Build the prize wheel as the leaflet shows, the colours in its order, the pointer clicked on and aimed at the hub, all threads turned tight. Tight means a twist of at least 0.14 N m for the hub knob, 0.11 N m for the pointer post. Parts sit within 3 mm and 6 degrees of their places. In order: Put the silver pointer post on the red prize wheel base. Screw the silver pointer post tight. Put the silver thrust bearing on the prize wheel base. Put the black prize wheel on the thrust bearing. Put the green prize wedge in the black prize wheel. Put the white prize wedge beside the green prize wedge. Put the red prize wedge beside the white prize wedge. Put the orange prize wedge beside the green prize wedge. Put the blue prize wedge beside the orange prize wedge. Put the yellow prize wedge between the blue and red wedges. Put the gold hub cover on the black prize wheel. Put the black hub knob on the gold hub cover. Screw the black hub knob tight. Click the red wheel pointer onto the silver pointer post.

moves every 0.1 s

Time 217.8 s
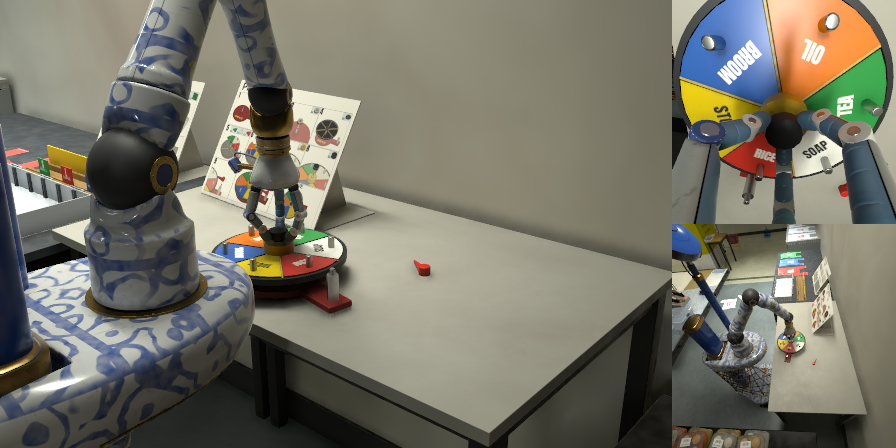C520 R472620568500600500591500541030t500477646i519511647m480511647e459494519

R499499500501557500500
R499499500500558500500
R500498500500558500500
R500498500500557499500
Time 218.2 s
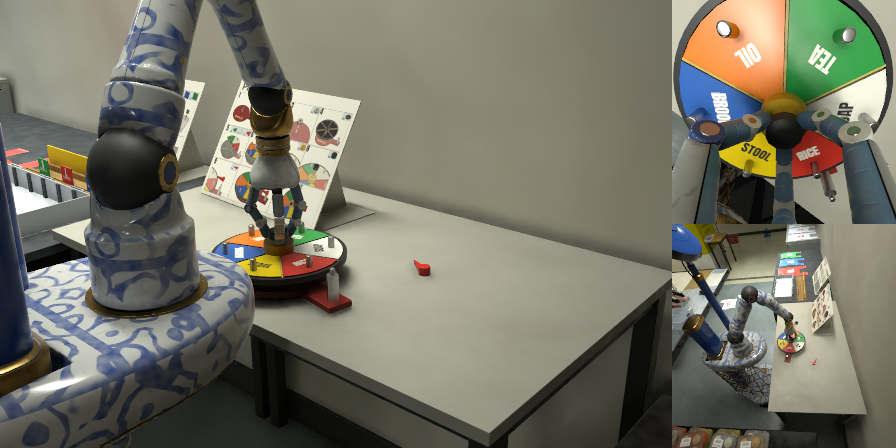C520 R472620568500600500590500457030t500477646i519511647m480512647e453493522

R500499500500557499500
R500499500501558500500
R500498500501557500500
R500498500500557500500
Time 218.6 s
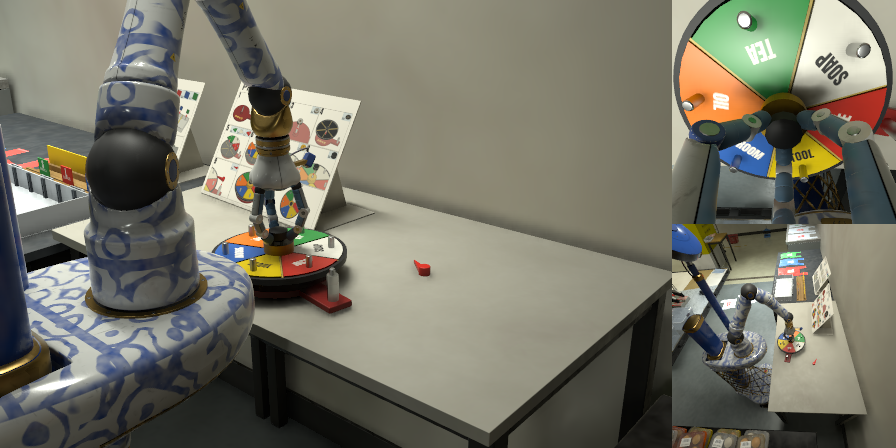C520 R472620568500600500536500407030t500477646i520511647m480511647e446494524

R500498500500553500500e488502504
R500498500500533499500
R500498500500512499500
hold
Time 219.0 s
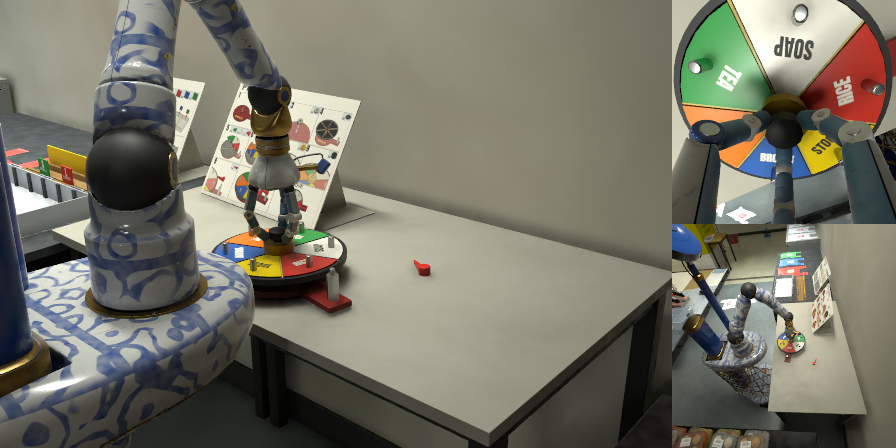C520 R472620568500600499475499403030t500477646i520511647m480511647e442495526

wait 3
R501497500
hold
hold
R500497500500502500500t500506498i491495496m509495496
Rt500502499i497498499m503498499
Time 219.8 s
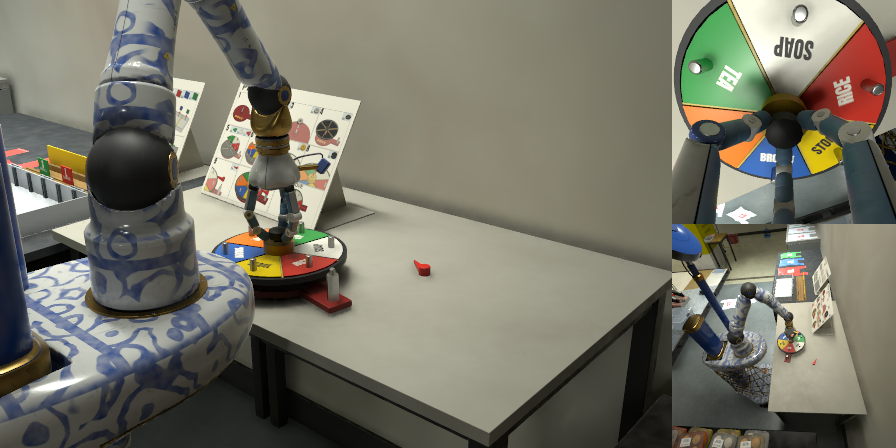C520 R472620568500600499474499403030t500477647i520511647m480512647e442495526

R500497500500498500500t500499500i500501500m499500500
R501497499500492500500t500499500i501501500m499500500
R501498499500475500500t500498500i501501500m498501500
R500499500500457501500t500498499i502501499
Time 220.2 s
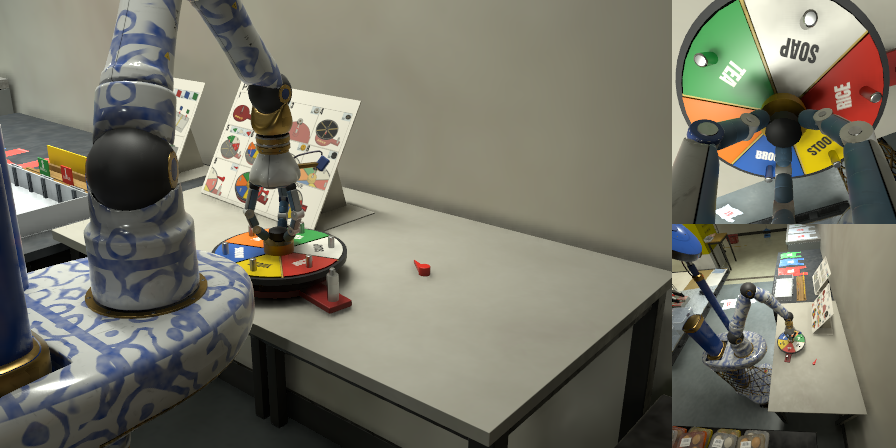C520 R472619568500600499492499400034t500475647i521513648m478512648e444494525

R500499500499449501500t500495499i506503499m496503499
R500499500499448500500t500495500i505502499
R500499500500448500500t500497501
R500499499500452501500i501500500
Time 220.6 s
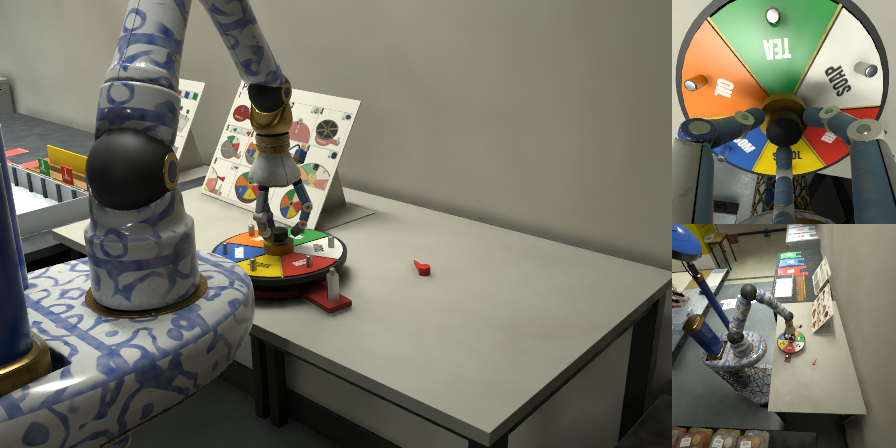C520 R472619568500600499564499423044t500470647i526515647m474515647e449493523

R500500500500470501500
R500500500500489500500
hold
hold
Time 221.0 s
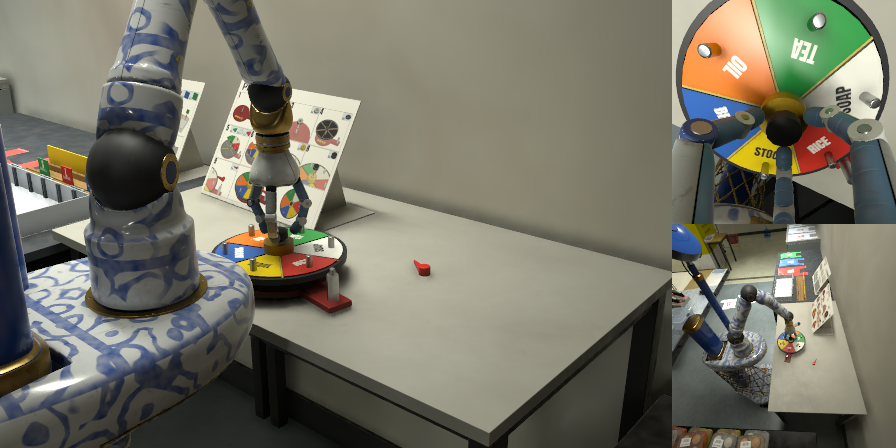C520 R472619568500600499582499443044t500470647i526515647m474515647e451493522

hold
hold
R500501500
hold
hold
R500500500
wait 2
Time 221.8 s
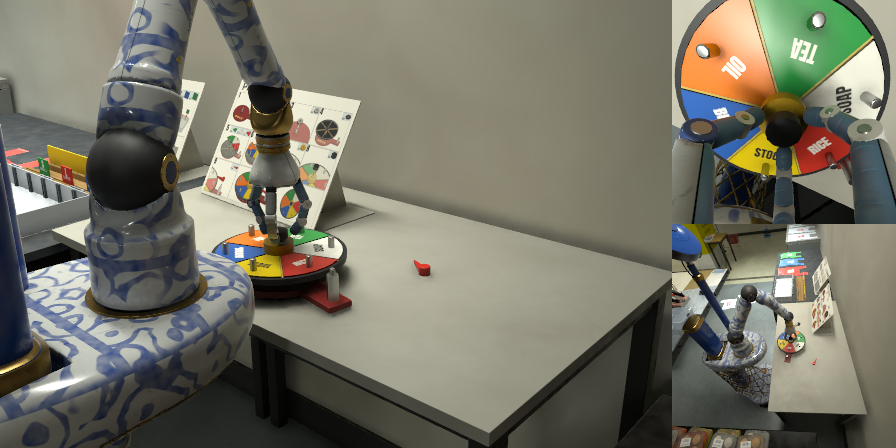C520 R472619568500600499582499443044t500470647i526515647m474515647e451493522

R500501500500501501500t500506500i496498500m504497500
R499501500500502501500
R499501500500503500500t500506500i495497500m504497500
Rt500506500i495497500m504498500
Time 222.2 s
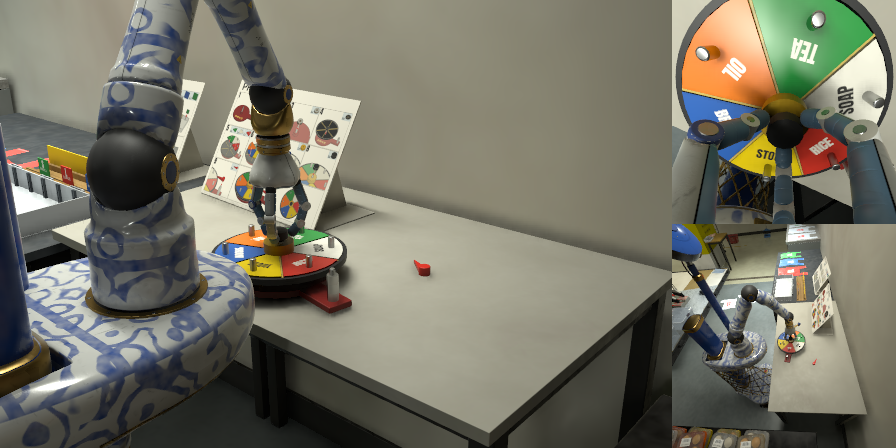C520 R472620568499600499580500440035t500476647i523513647m477513647e451494523

R500500500500502500500t500506500i495497500m504498500
R500499500500503500500t500501500i500500499m505498500
R500500499500503500500t500505498i494497498m505497498
R500500499500506500500t500513494i484491493m514492493
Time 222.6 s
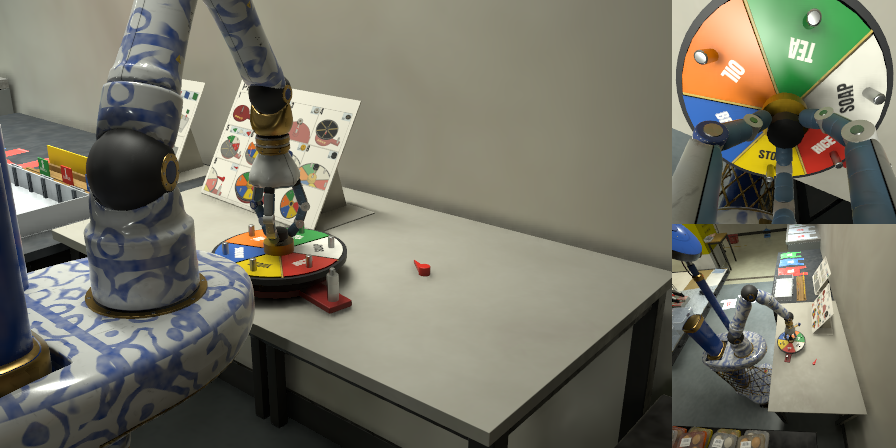C520 R472620568499600499578500437031t500478648i522512647m480512647e451494523

R501500500500522500500t500517492i480489490m517490490
R500499500501540500500m516490491
R500499500501549500500t500517492i479490489m518489490
R500499499501551500500t500519491i477489488m520487488
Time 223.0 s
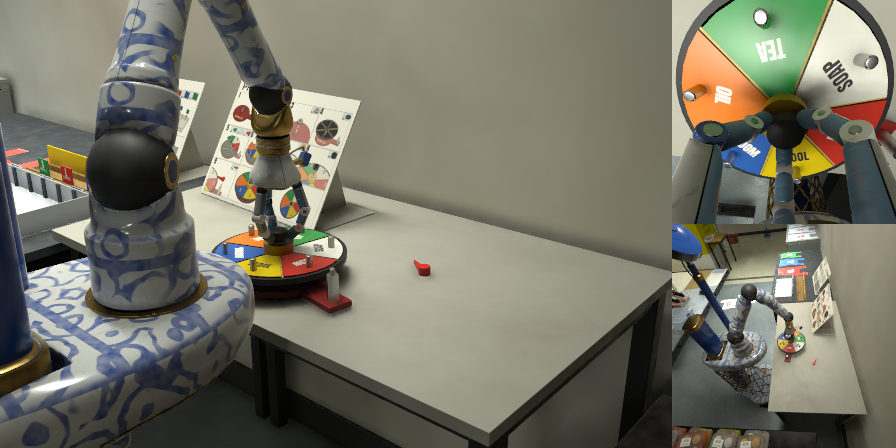C520 R472620568499600500538500407028t500479647i521511646m481511646e447494524

R500499499501550500500t500520490i475488486m522486487
R500499499501546500500i474489486e491500502
R500498499500530500500i473491486m520484487
Ri471493486m518483487
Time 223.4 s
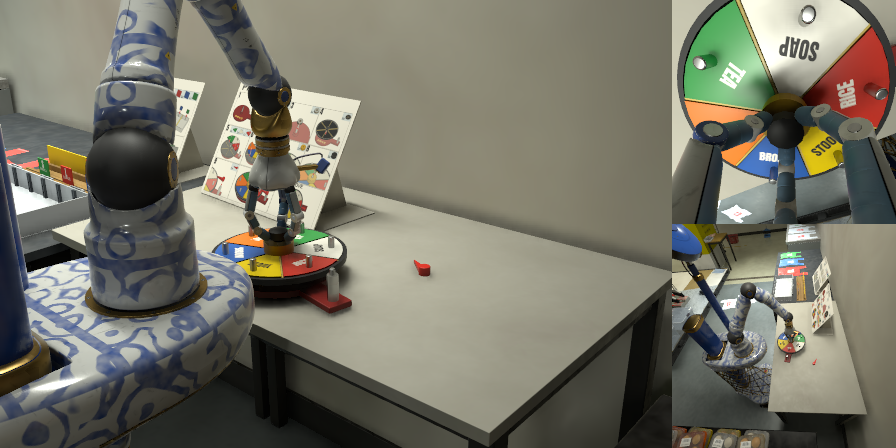C520 R472620568499600501477501403028t500479647i523507646m483513646e443494525

R500498499500502500500
Ri470495486m517481488
Rt500516493i478492490m513486491
Rt500505498i492499498m505495498
R501497499t500499500i500501500m499500500
R501496499t500499500i501501500m499501500
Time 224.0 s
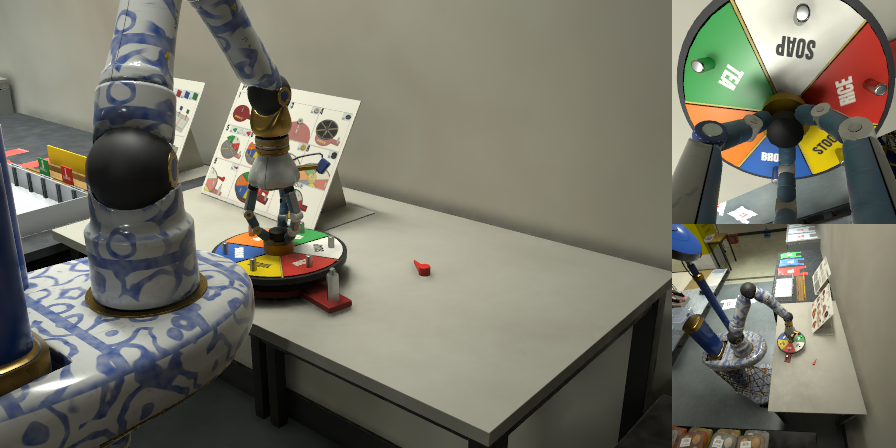C520 R472620568499600501475501403031t500477647i524507647m483514646e443494525

R500495500t500499499m499501499
R500490500t500499499i502501499m499501499
R503483500501497499500t500495499i504504499m496501499
R516475499504489496500t500489499i507508500m489503500
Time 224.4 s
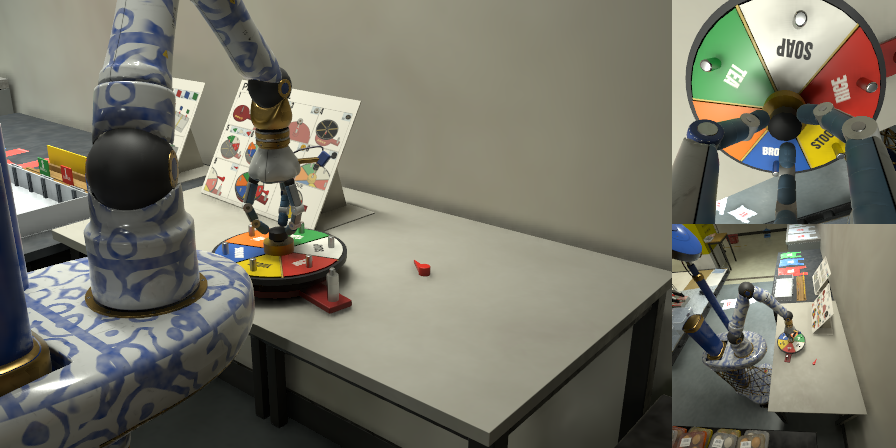C520 R472616568500600502477502403036t500475647i526509646m480516646e442492522

R532471499506480493500t500491500i504507501m491502501
R548480499507472491500i502505500
R558492499507467489500
R563499499504463488500i499502500
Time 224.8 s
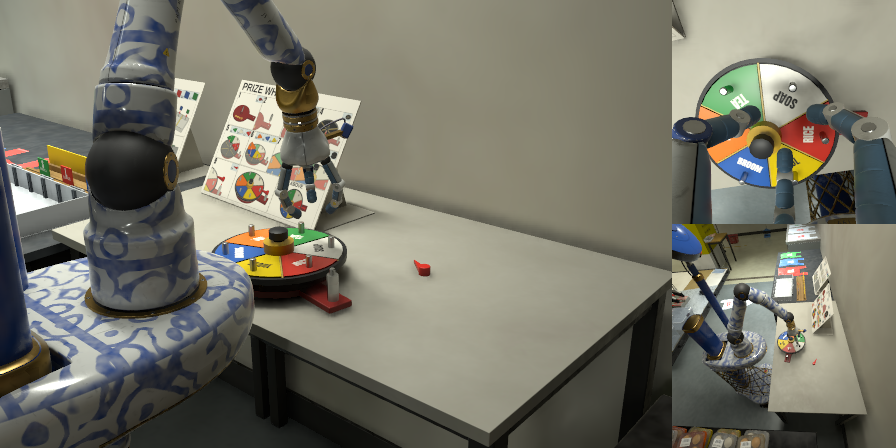C520 R491607569509599514516513402052t500466647i530516646m472518647e450489514

R563500499501462488500
R563504500496461490500
R563508500492461494500
R560517501489462498500
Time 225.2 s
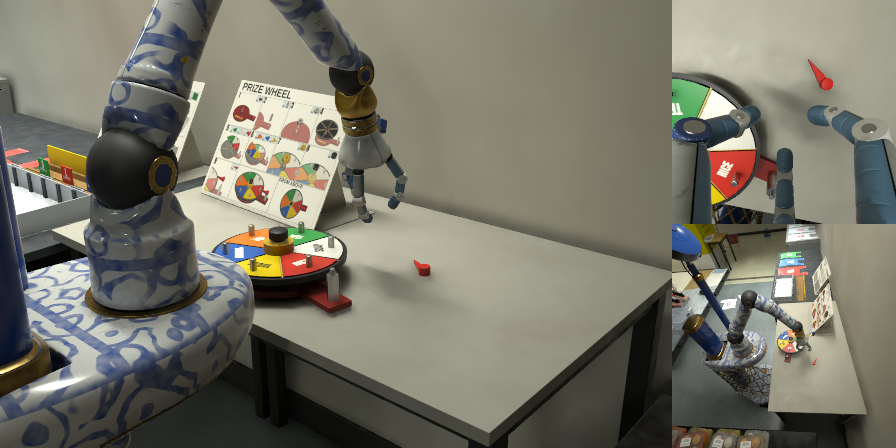C520 R518609570512598517569504427052t500466647i529517647m471517647e467494517

R556527500487464501500
R544539501487467504500
R530545501489473505500
R515538501493481504500
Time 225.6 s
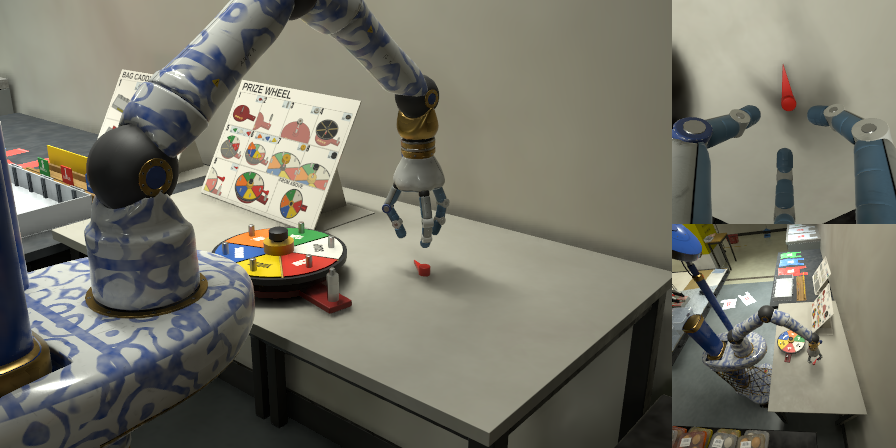C520 R538624570502600502595499468052t500466647i529517647m471518647e487514525

R505526501496489502500
R501513500
R499504500500499500500
R499500500
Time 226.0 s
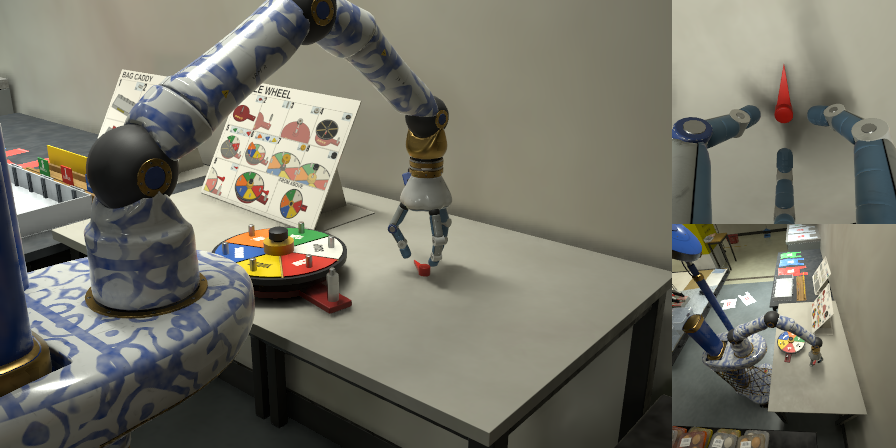C520 R539631570500600498598500478052t500466647i529517647m471518647e490520528

hold
Rt500503500i498498500m502498500
R500504501501500500500t500505500i496497500m504497500
R500509502502499500500t500505500i496497500m504497500
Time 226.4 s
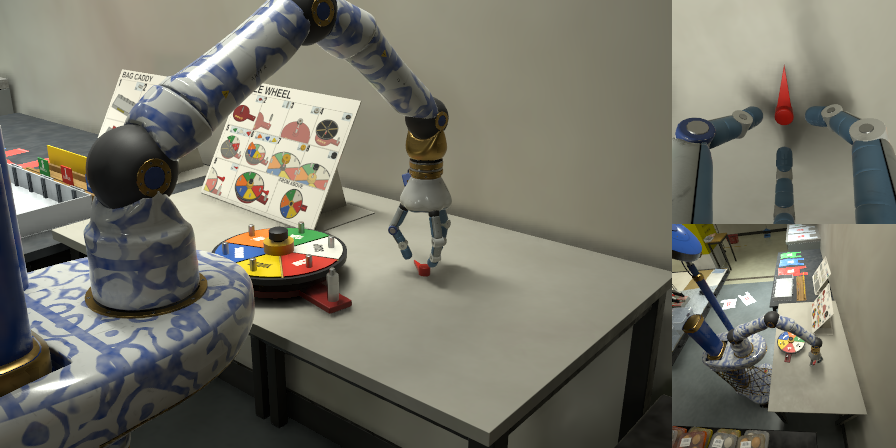C520 R539632570500600499598500478046t500469647i527515647m474516647e491520528

R500512502t500505500i496498500m504497500
R499512501501500500500t500505499i493496498m506496498
R500510501t500502500i498499500m501499500
R500508500
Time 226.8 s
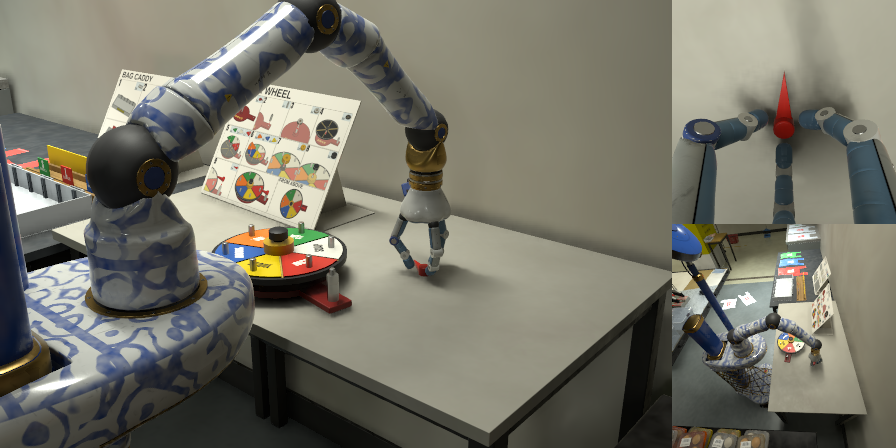C520 R539637571500600501598501478036t500474646i522513646m478513646e492523529

hold
R500501500
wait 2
Rt500505500i496498500m504498500
hold
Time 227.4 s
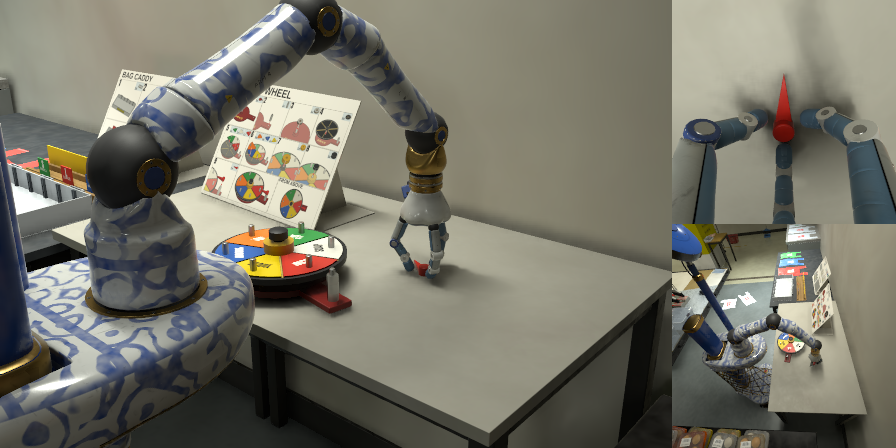C520 R539638571500600501598501478036t500474646i522513647m477513647e492524529

Rt500505500i496498500m504498500
Rt500505500i496497500m504497500
Rt500505500i496497500m504497500
Rt500505500i496497500m504497500
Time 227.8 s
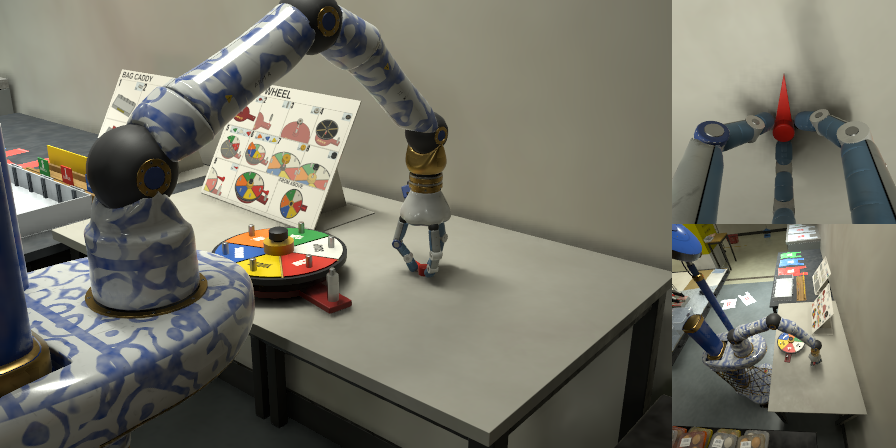C520 R539638571500600501598500478023t500481646i517510647m482510647e492524529

Rt500505500i495498500m505498500
Rt500503500i495498500m505498500
Rt500502499i496498498m504498498
Rt500506497i491495495m509494495
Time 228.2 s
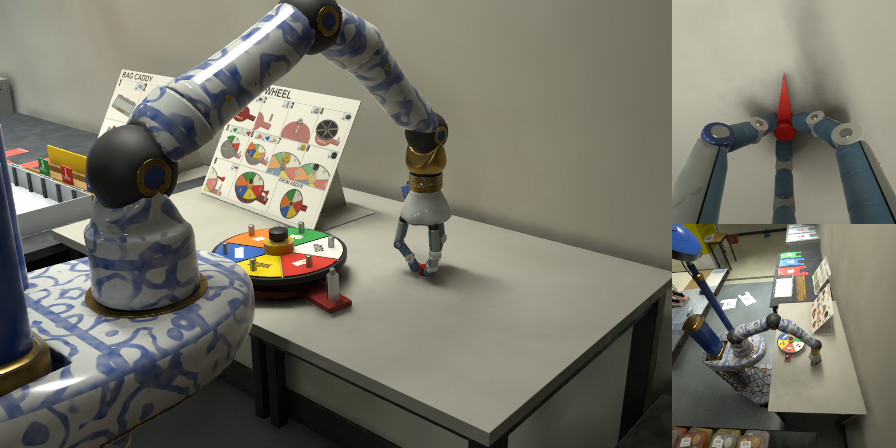C520 R539638571500600501598500478018t500483647i515509647m485509647e492524529

Rt500511494i486492491m514491491
Rt500512494i485492491m515491491
R500495500i486492492m514492492
R500487499500499500500
